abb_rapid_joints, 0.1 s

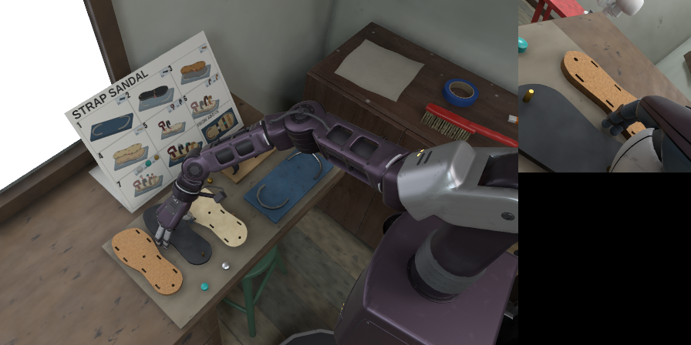R joints 73 24 -104 65 119 -39 -59, 544 -26 23, 0 0 -100, 17 99 0, 76, tips 13 -5 104, 20 84 105, 5 84 105, -8 34 55, -18 32 50. Torso joints 735. Base. Camera 137 290 960, 30 -50 -81, -84 -54 3
MoveAbsJ [73.2,24.4,-103.8,64.9,118.6,-39.1,-58.9], vmax, fine, tool0;
g_MoveTo 76.3;
Set_thumb [12.7,-5.1,104.3];
Set_index [19.6,83.7,105.3];
Set_middle [5.2,83.9,105.3];
Set_ring [-8.3,34.0,55.3];
Set_little [-18.2,32.4,50.4];
Set_torso [734.8];
Set_base [0.0,0.0,0.0];

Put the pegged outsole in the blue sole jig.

MoveAbsJ [72.8,24.2,-103.5,64.3,118.7,-39.1,-59.4], vmax, fine, tool0;
g_MoveTo 75.6;
Set_thumb [12.7,-5.6,104.2];
Set_index [19.6,83.1,105.3];
Set_middle [5.2,84.2,105.3];
Set_ring [-8.4,34.1,55.2];
Set_little [-18.1,32.4,50.3];
